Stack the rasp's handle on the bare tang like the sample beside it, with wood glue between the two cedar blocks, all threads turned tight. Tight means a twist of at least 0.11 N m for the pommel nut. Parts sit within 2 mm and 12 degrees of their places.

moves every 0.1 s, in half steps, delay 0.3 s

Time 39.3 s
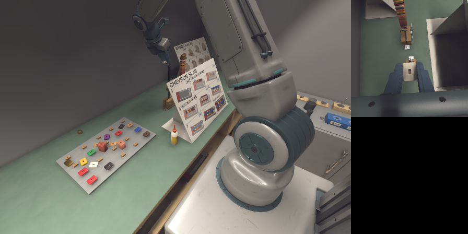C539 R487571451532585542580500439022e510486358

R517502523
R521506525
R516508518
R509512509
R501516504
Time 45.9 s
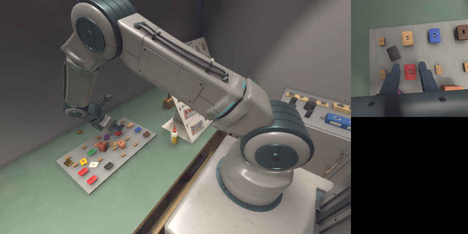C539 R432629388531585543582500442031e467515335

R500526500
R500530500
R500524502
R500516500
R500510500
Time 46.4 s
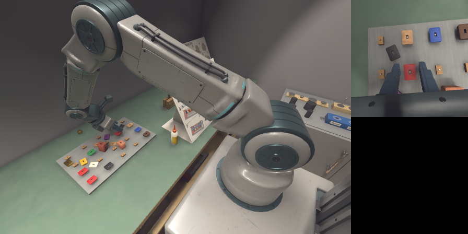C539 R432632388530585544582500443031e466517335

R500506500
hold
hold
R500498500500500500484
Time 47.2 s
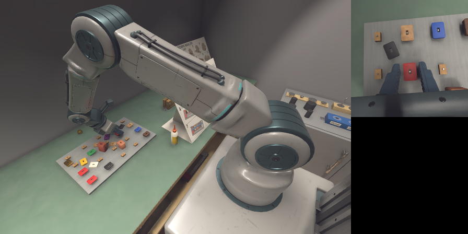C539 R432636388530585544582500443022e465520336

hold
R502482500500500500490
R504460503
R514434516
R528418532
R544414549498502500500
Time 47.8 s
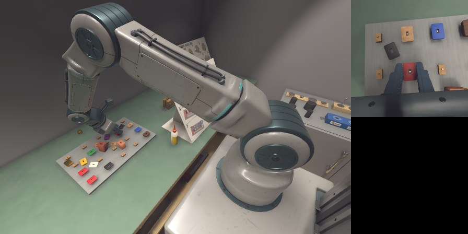C539 R432634389530585544582500443022e465519336

R556420560
R563430567500502500500
R565434572
R565434572
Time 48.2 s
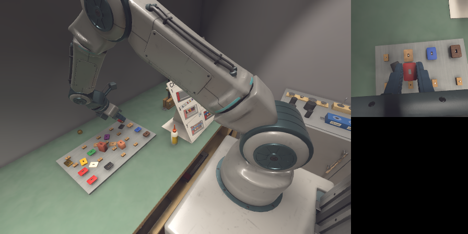C539 R440616397530585543582500443022e475504339

R566434574500502500500
R567436572
R565436572500502498500
R565436572500502498500
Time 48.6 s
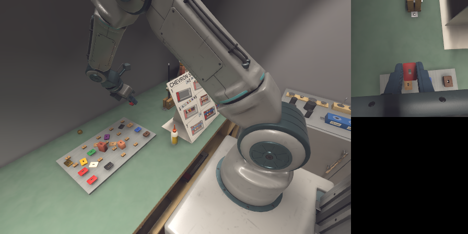C539 R451604410530585543582500442022e483497343

R565434572
R567436572502502500500
R565436572502502500500
R565436572
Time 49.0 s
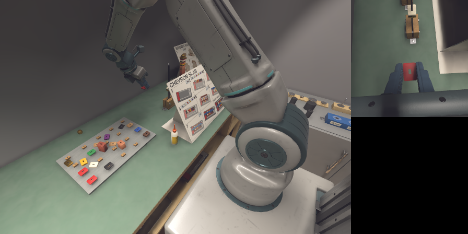C539 R466589427532585543581500441022e496489349

R563436571500502500500
R559442567
R551454556
R535480539
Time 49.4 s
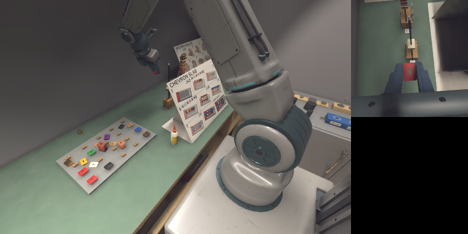C539 R479576442532585543580500440022e505485353

R519502523
R509510509
R502506502
hold
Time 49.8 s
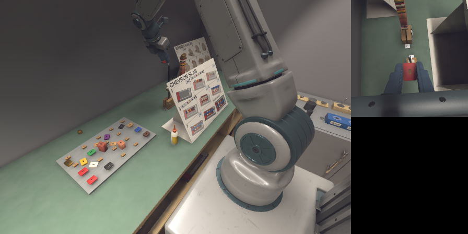C539 R486570450532585542580500440022e509485356

hold
R509502511
R517502523
R521506525
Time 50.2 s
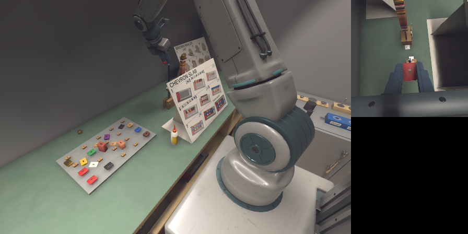C539 R487571451532585543580500440022e509486357

R515508520
R507512509
R502514502
R500518500
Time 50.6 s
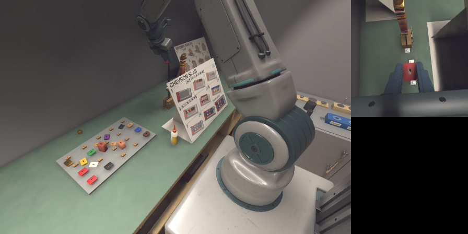C539 R490573455532585542580500440022e510487360

R500518500
R500512500
hold
hold
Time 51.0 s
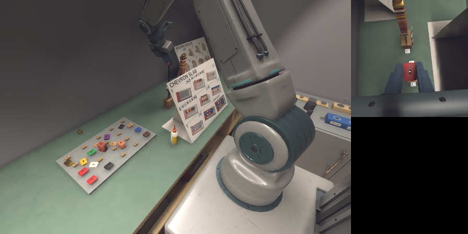C539 R490576456532585543580500440022e510488361

R500516500
R500536500
R500562500
R500578500
R500586500
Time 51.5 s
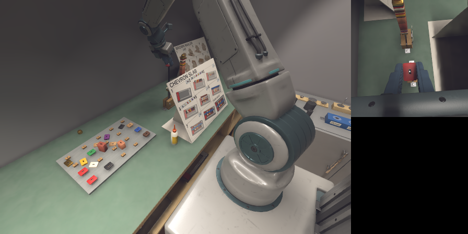C539 R490577456532585543580500440022e509489361

R500586500
R500578500
R500566500
R500548500
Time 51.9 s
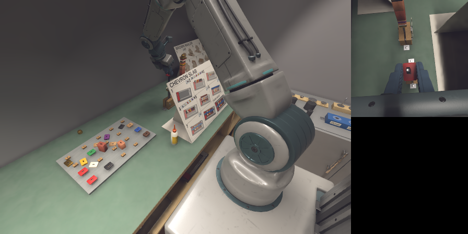C539 R490594456532585542580500440022e504496366

R500532500
R500520500
R500512500
hold
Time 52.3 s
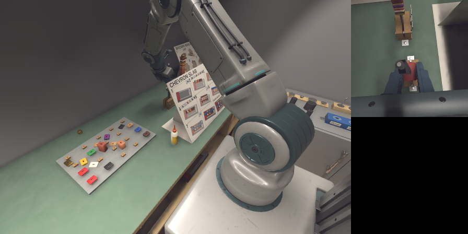C539 R491607456532585542580500440022e501502369

hold
R500502500500500500510
R500502500500500500509
hold
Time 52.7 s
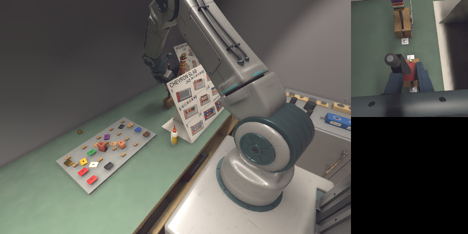C539 R491609456532585543580500440022e500503369

hold
R498498498
R491492489
R481486475
R464484457
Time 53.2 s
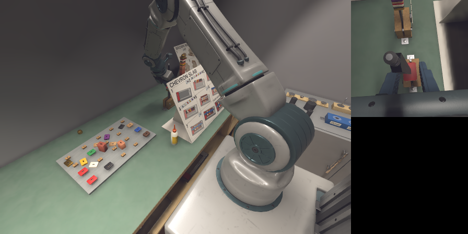C539 R490609456532585543580500440032e500503369

R450488440
R435498428
R430508423
R426518423498498500500
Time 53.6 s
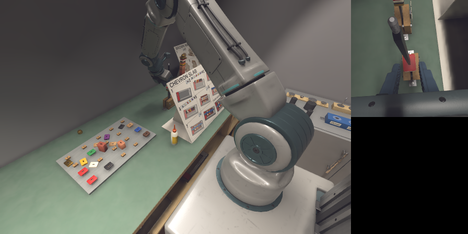C539 R485607450532585543580500440031e497500364

R426524423
R426528423500498500500e454514457
R426530425500498500500e452518457
R426532425
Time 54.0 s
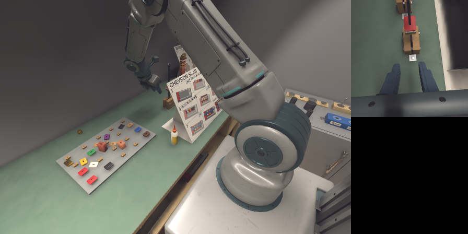C539 R473608436532585543580500440031e492499357

R428532425500498500500
R429534427500496500500
R433538432
R445544446
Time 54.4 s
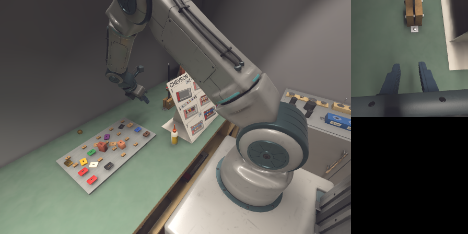C539 R458614420531585543581500441031e482502349

R461550460
R477546477
R489538490
R498522498
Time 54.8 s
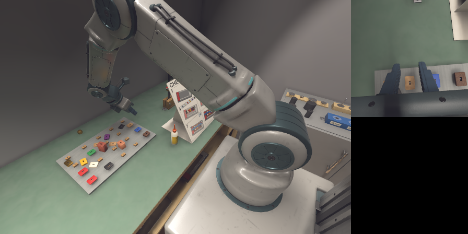C539 R445622406531585544582500443031e474508342

hold
hold
hold
R500512502
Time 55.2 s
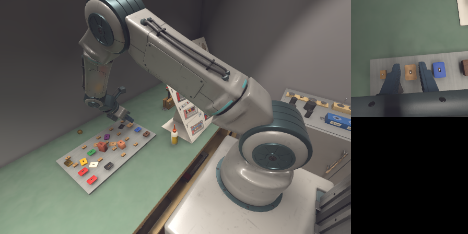C539 R442629403531585544582500443031e470514342

R498524502
R498530500
R498524500
R500516500
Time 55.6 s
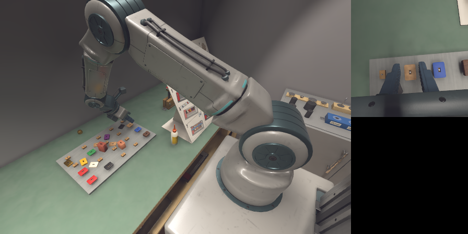C539 R442630403531585544582500443031e470514342

R500510500
hold
hold
R502500500500498500485
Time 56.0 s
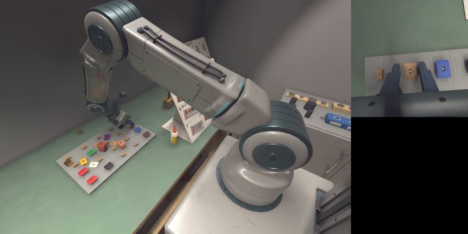C539 R442635403531585544582500443031e468519343

hold
hold
hold
hold
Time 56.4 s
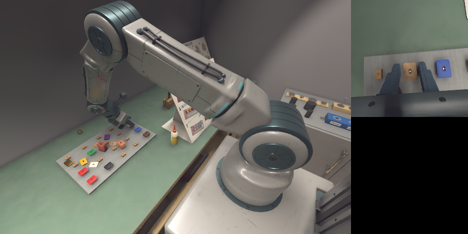C539 R442636403530585544582500443022e468519342

R500500500500500500490
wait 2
R500482500
R502460502
R512432514
R527418526498502500500
R541410542
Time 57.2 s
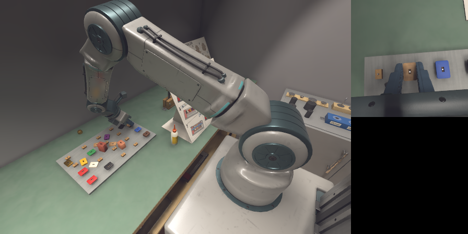C539 R442634403530585544582500443022e468518342

R549414551500502500500
R556420558
R560424561500502500500
R562426563500504500500
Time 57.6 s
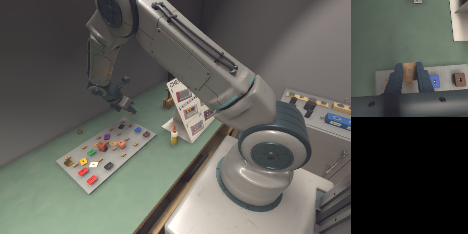C539 R448617410530585543582500443022e476507344

R562426563
R560426563
R562426563
R562426563500502500500
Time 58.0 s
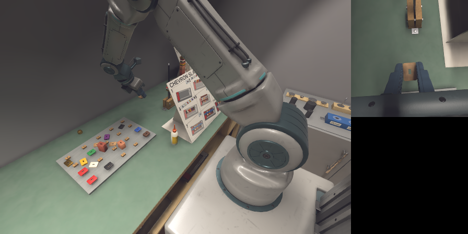C539 R461600424531585543581500441022e490494349

R562426563
R560426563500504498500
R560428563
R555436556
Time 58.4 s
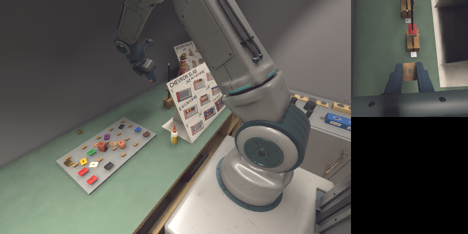C539 R472587435531585542581500441022e498489351

R548448547
R532474533502500500500
R517500521
R507510509
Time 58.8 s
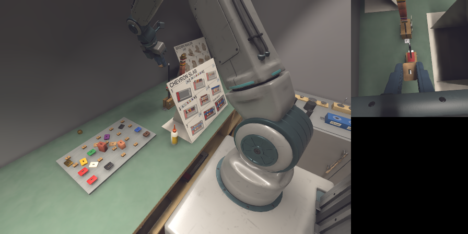C539 R484573447532585542580499440022e506486355

hold
hold
hold
R509500511
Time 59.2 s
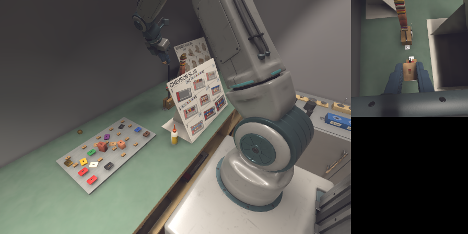C539 R487572451532585543580500440022e508486357

R517498521
R521500523
R516504518
R507508509
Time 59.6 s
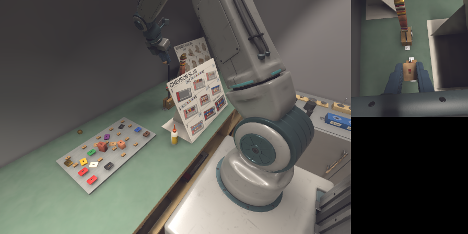C539 R488572452532584543580500440022e509486357

R501510504
R500512500
R500514500
R500518500
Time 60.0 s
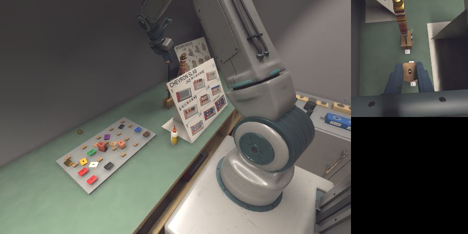C539 R490573456532585543580500440022e510487359

R500518500
hold
hold
R500500500
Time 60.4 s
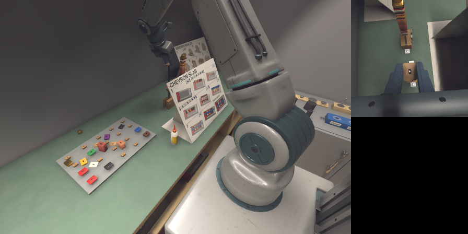C539 R490576456532585543580500440022e509488360

hold
R500504500
R500516500
R500534500
R500558500
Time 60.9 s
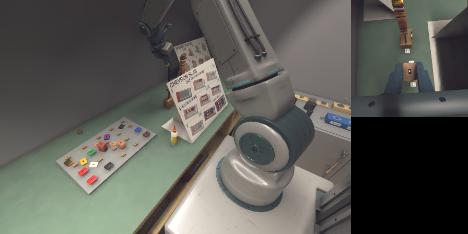C539 R490577456532585543580500440022e508489360

R500576500
R500584500
R500584500
R500576500
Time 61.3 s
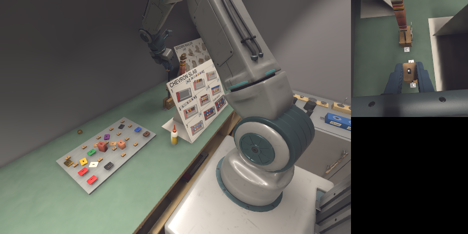C539 R491587456532585542580500439022e506493363

R500564500
R500546500
R500530500
R500518500
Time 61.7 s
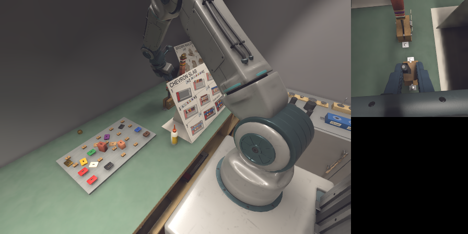C539 R491602456532585542580500440022e502498367

R500510500
R500506500
hold
hold
